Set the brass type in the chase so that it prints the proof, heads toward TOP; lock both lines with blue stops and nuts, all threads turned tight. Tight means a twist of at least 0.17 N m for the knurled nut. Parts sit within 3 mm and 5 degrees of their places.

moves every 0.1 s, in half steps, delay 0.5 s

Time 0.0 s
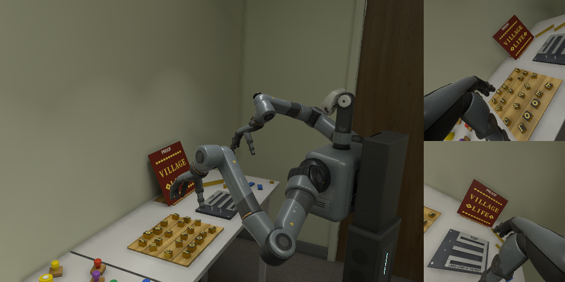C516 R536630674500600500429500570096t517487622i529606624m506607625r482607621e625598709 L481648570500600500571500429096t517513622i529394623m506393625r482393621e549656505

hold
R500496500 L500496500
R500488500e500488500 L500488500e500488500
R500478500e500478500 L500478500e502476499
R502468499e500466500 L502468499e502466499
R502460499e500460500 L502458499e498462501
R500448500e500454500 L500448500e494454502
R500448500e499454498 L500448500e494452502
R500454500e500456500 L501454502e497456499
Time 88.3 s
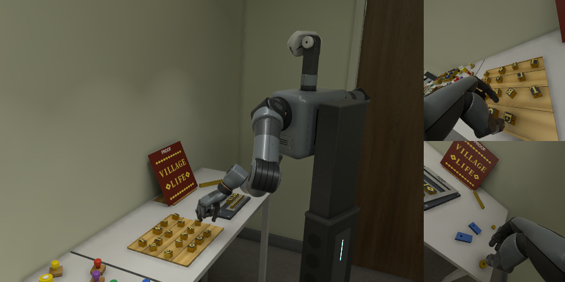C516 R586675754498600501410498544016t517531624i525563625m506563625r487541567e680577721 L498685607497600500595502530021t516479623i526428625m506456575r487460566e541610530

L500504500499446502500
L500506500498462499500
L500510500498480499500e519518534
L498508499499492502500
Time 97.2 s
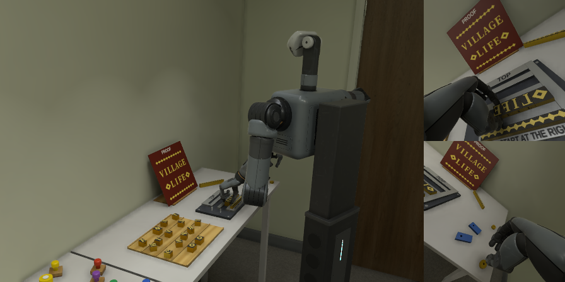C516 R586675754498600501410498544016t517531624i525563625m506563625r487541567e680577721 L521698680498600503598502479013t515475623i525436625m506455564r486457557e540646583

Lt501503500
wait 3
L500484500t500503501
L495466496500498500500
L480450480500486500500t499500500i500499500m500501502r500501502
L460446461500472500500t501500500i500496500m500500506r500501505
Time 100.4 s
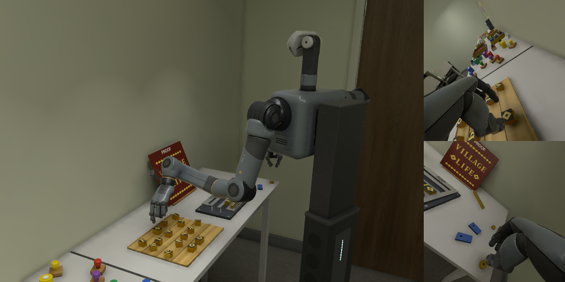C516 R586675754498600501410498544016t517531624i525563625m506563625r487541567e680577721 L446688611498600497527504596021t517479623i526428625m506456575r487460566e528644587

L502530501
L502538501
L500540500500498500500
L499534502
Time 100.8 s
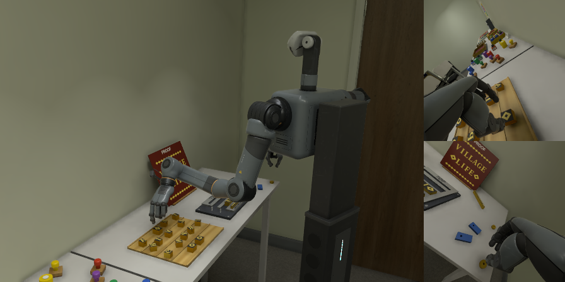C516 R586675754498600501410498544016t517531624i525563625m506563625r487541567e680577721 L446688611498600497527504596021t517479623i526428625m506456575r487460566e528644587

L499522502
L500510500
hold
L501500498
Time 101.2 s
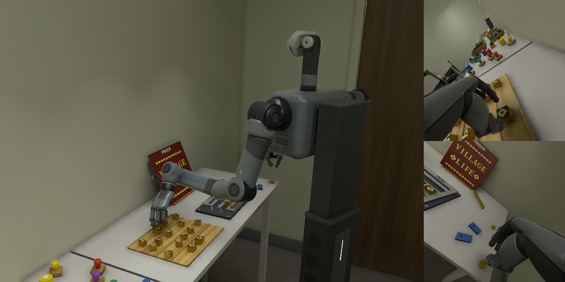C516 R586675754498600501410498544016t517531624i525563625m506563625r487541567e680577721 L446694611498600496527504596021t517479623i526428625m506456575r487460566e528644587

Lt500495500i500505500
hold
Li500505500
Lt500496500i500506500
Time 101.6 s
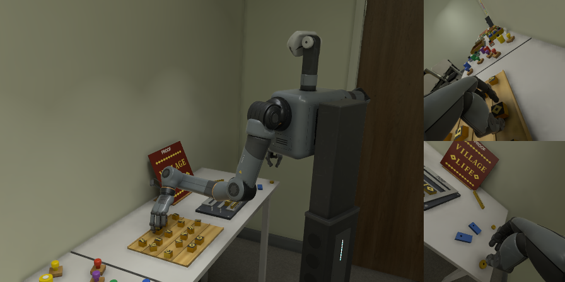C516 R586675754498600501410498544016t517531624i525563625m506563625r487541567e680577721 L446698612498600496526504596021t517479623i526428625m506456575r487460566e528644589

Lt500497500i500505500
Lt500497500i500501500
Lt500498500i500503499
Lt501494499i500507498m500500498r500500499
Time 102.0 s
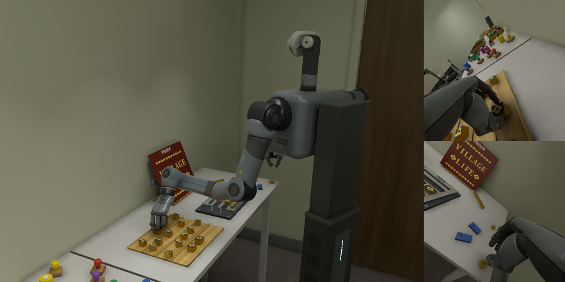C516 R586675754498600501410498544016t517531624i525563625m506563625r487541567e680577721 L446698612498600496526504596015t517475623i525432625m506456575r487460566e528644589

Lt501491497i499512496m500500497r500500497
Lt501490497
Lt501489498i499512497m500500497r500500497
Lt502489498i499511497m500500497r500500497
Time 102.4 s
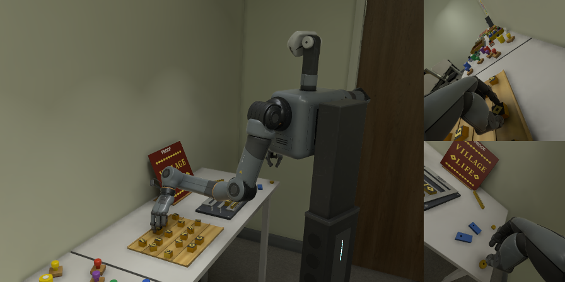C516 R586675754498600501410498544016t517531624i525563625m506563625r487541567e680577721 L446698612498600496526504596012t517474624i525434625m506456575r487460566e528644589

Lm500500497
Lm500500497r500500497
hold
L500492500m500500497r500499497
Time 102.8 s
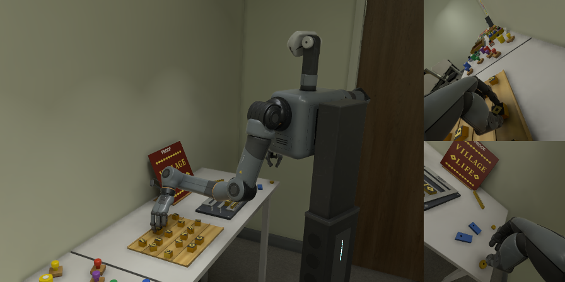C516 R586675754498600501410498544016t517531624i525563625m506563625r487541567e680577721 L446699612498600496526504596010t516473623i525436625m506456572r487460564e528644589

L500480500
L505460504500506500500
L512440510500516500500m500500497r500499498
L531438526503526500500e520502470
L556458545503538500500e534504466
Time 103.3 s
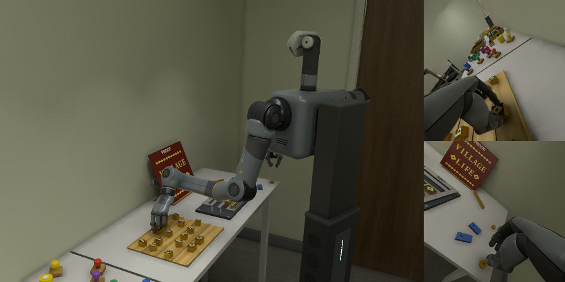C516 R586675754498600501410498544016t517531624i525563625m506563625r487541567e680577721 L446698612498600496526504596010t516473624i525436625m506456568r487460560e528644589

L574480562503544497500e543504471
L580494570503546497500e542502475
L580500570503546497500e537498474
L578502568503546497500e532498477
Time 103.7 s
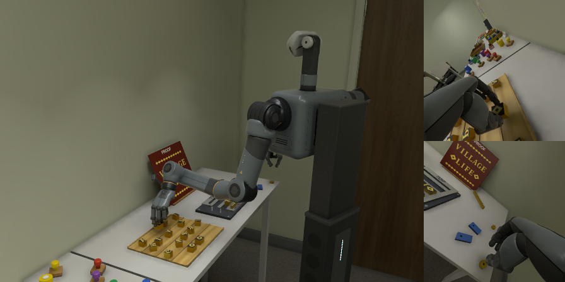C516 R586675754498600501410498544016t517531624i525563625m506563625r487541567e680577721 L447691613498600497531504595010t516473624i525436625m506456565r487459558e530644587

L578502568503546497500e525498479
L578502568503546497500e517498483
L580500570501546496500e512496486
L580500570501546496500e506498492
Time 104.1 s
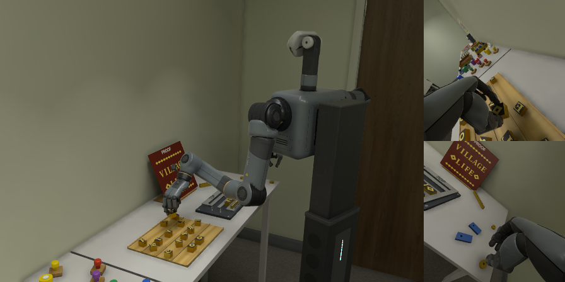C516 R586675754498600501410498544016t517531624i525563625m506563625r487541567e680577721 L461685625498600499559501581010t516473624i525436625m506456563r487458556e538645580

L578502568501546496500e503500497
L578502568501546496500e499500502
L579500571501546496500t504489497m500499500r500499500e495502509
L579500571501546496500e493504515
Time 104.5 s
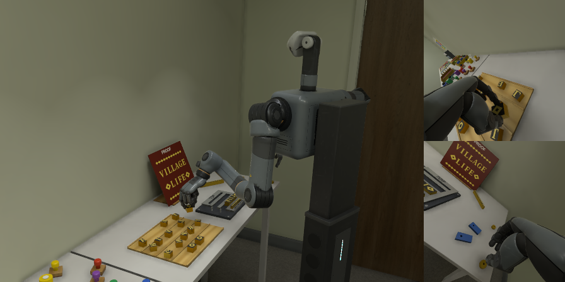C516 R586675754498600501410498544016t517531624i525563625m506563625r487541567e680577721 L479685640500600501583499556010t516473624i525436625m506456563r487458556e543644575

L577504567500544494500e493504518
L571510562500542494500e492502519
L554518548501532496500e491502514
L531526529503520497500
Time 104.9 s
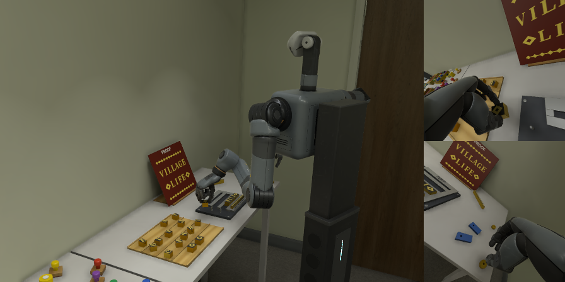C516 R586675754498600501410498544016t517531624i525563625m506563625r487541567e680577721 L496686655503600500597497524010t516473624i525436625m506456563r487458556e544644575

L511522512501510498500
L502510501
hold
hold
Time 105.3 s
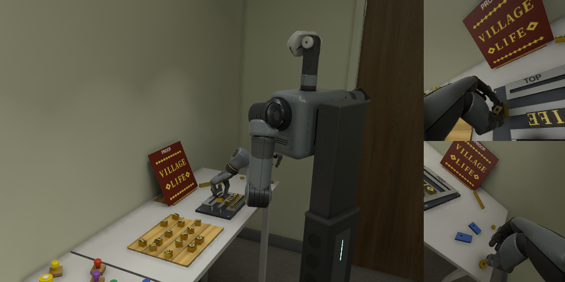C516 R586675754498600501410498544016t517531624i525563625m506563625r487541567e680577721 L513687669506600498599494491011t517473623i525436625m506455563r486457556e542645579

L500498500
L500500500500504500500
L500502500500512500500t501489498
L500504500500512500500
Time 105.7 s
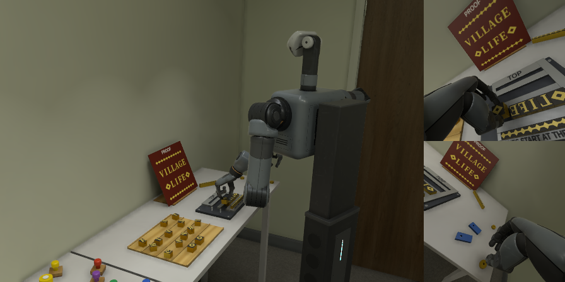C516 R586675754498600501410498544016t517531624i525563625m506563625r487541567e680577721 L517691673507600498598493481011t517473623i525436625m506455563r486457556e541645580

L500506500
L500510500
L502510501
L502510501
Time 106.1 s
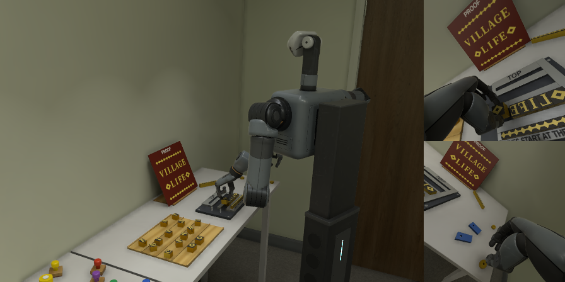C516 R586675754498600501410498544016t517531624i525563625m506563625r487541567e680577721 L517691673507600497598493479011t517473623i525436625m506455563r486457556e541645579

L500510500
L499508502
L499506502
L502508501503500505500
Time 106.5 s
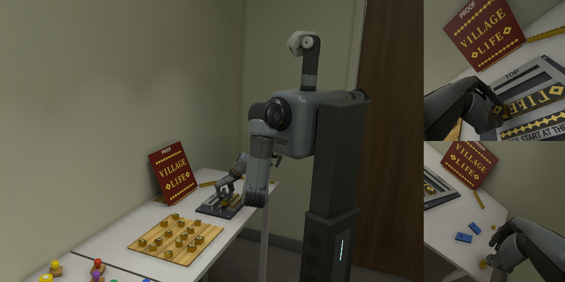C516 R586675754498600501410498544016t517531624i525563625m506563625r487541567e680577721 L517693673507600497597493475011t516473624i525436625m506455563r486457556e540645578

L504512501505500509500
L499500502500500500500
L497496500
hold
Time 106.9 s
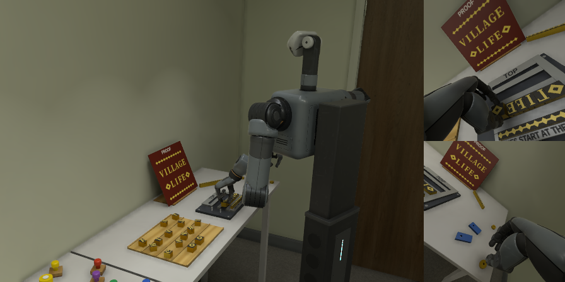C516 R586675754498600501410498544016t517531624i525563625m506563625r487541567e680577721 L517695674507600497597493475011t516473624i525437625m506455563r486457556e540645578

Lt504488497i499510497
hold
hold
L500492500
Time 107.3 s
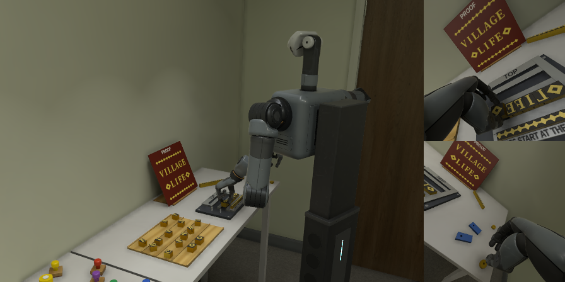C516 R586675754498600501410498544016t517531624i525563625m506563625r487541567e680577721 L517695674505600499597495475011t516473624i525437625m506455563r486457556e540645578

L500484500
L500480500
L500482500
L500488500
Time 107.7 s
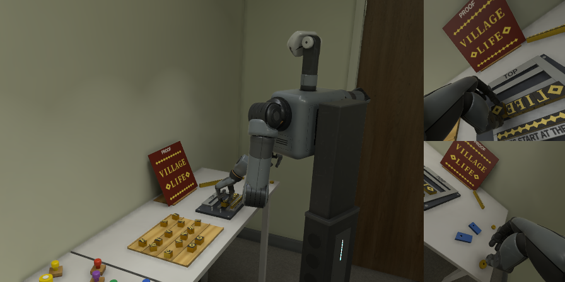C516 R586675754498600501410498544016t517531624i525563625m506563625r487541567e680577721 L518695674505600498597495475011t517473624i525436625m506455563r486457556e540645578

hold
hold
hold
L500500497500502497500
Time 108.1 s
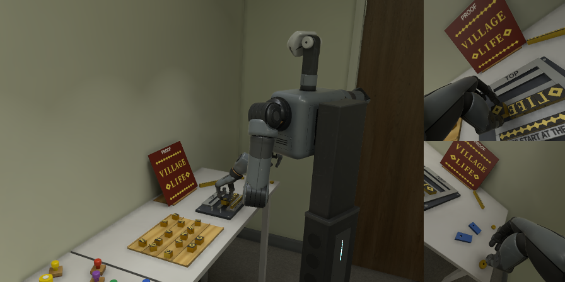C516 R586675754498600501410498544016t517531624i525563625m506563625r487541567e680577721 L517692674505600498597495475011t517473624i525436625m506455563r486457556e540645578

L500500494498504493500
L500504494497504495500
L500508497
L500510500
L502510501
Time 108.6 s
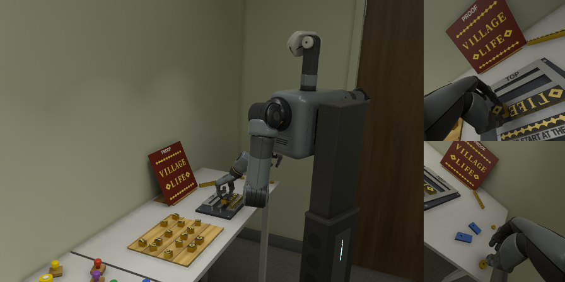C516 R586675754498600501410498544016t517531624i525563625m506563625r487541567e680577721 L517691674505600498597494475011t517473624i525436625m506455563r486457556e541645578

L502510501
L500510500
L499508502
L500506503502500501500
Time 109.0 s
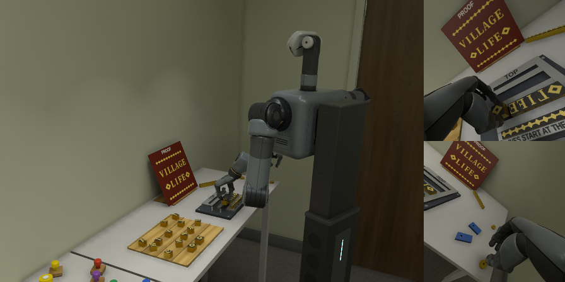C516 R586675754498600501410498544016t517531624i525563625m506563625r487541567e680577721 L517693673508600497596491473011t517473624i525436625m506455563r486457556e540645578

L503508503503500505500
L504512501505500509500
L500500500500500500500
L499498502498500499500
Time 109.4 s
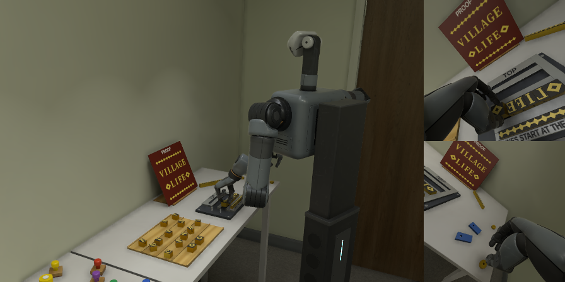C516 R586675754498600501410498544016t517531624i525563625m506563625r487541567e680577721 L518695673508600496596491473011t517473624i525436625m506455563r486457556e540645578

hold
Lt501488497i499509497
hold
hold
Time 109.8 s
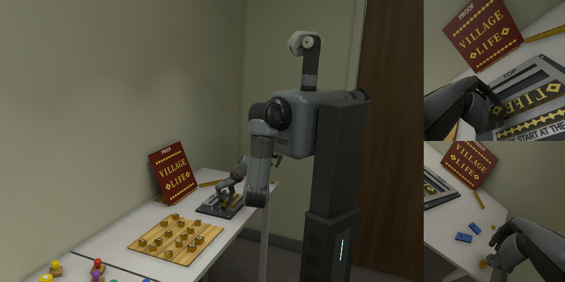C516 R586674754498600501410498544016t517531624i525563625m506563625r487541567e680577721 L518696674504600499596496473012t517474624i525437625m506455563r486457556e541645577

L500498500
L500490500502500501500
L500484500
L500480500
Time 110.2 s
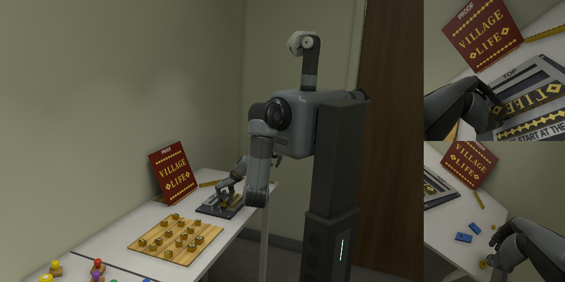C516 R586675754498600501410498544016t517531624i525563625m506563625r487541567e680577721 L518695674505600498596495473011t516473624i525437625m506455563r486457556e541645578

L501480498
L501488498
Lt504489497i499510497
hold
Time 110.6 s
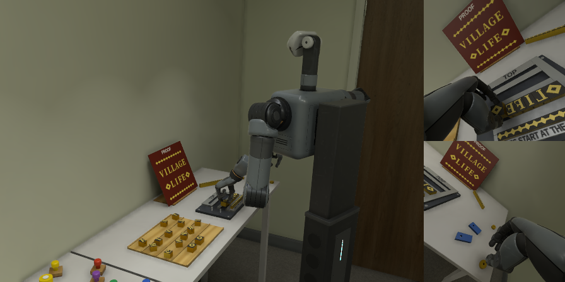C516 R586675754498600501410498544016t517531624i525563625m506563625r487541567e680577721 L518694674504600499596496473011t516473623i525436625m506455563r486457556e541645578

hold
L500500500498500499500
L500500497496498492500
L500504497496498492500
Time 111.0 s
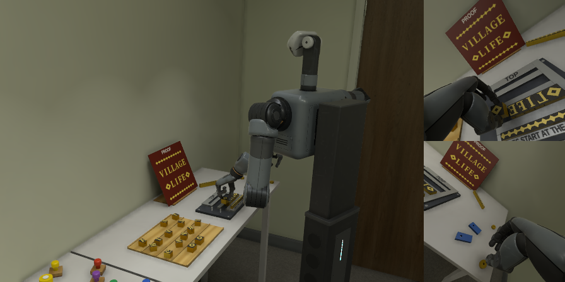C516 R586675754498600501410498544016t517531624i525563625m506563625r487541567e680577721 L518691674504600499596496473011t516473623i525436625m506455563r486457556e541645577

L500508497
L500510500498500499500
L500510500
L502510501
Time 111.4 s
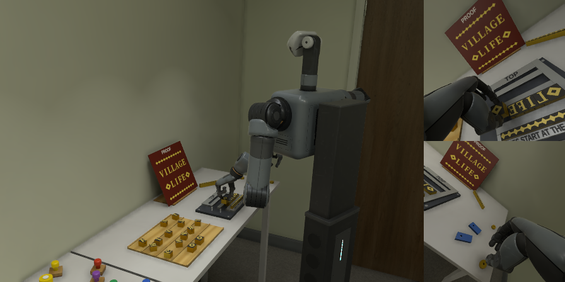C516 R586675754498600501410498544016t517531624i525563625m506563625r487541567e680577721 L518692674505600498596495473011t517473623i525436625m506455563r486457556e541645578

L500510500
L497508503
L499506504503500503500
L503508503504500508500
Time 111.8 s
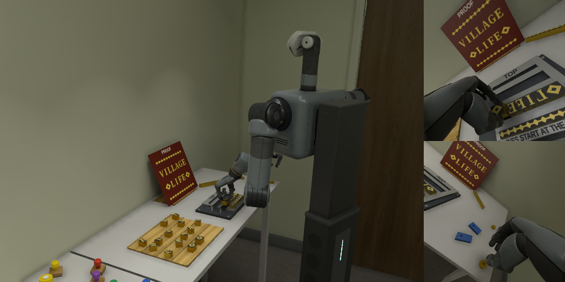C516 R586675754498600501410498544016t517531624i525563625m506563625r487541567e680577721 L518693674509600497596491474011t517472623i525436625m506455563r486457556e541645578

L506510500505500512500
L499498502500500500500
L499498502498500496500
hold
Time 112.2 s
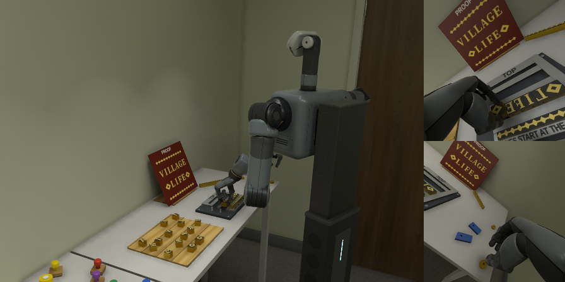C516 R586675754498600501410498544016t517531624i525563625m506563625r487541567e680577721 L518695674508600497596491474011t517473623i525436625m506455563r486457556e541645579

L502500501
hold
hold
L500492503502500501500
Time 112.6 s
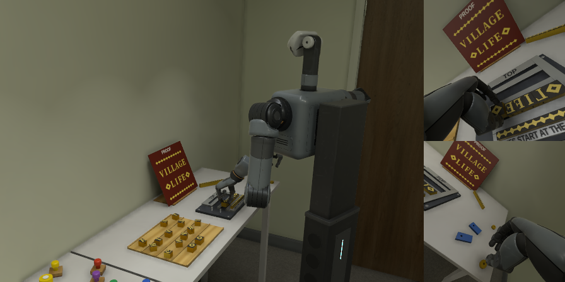C516 R586675754498600501410498544016t517531624i525563625m506563625r487541567e680577721 L518695674505600499596495474011t517473623i525436625m506455563r486457556e542645578

L502482501
L502478501
L502480501
L500488500
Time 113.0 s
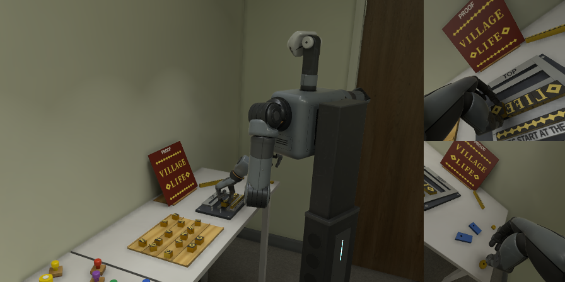C516 R586674754498600501410498544016t517531624i525563625m506563625r487541567e680577721 L518695674505600499597495474011t517473623i525436625m506455563r486457556e542645578

hold
hold
hold
L500498500
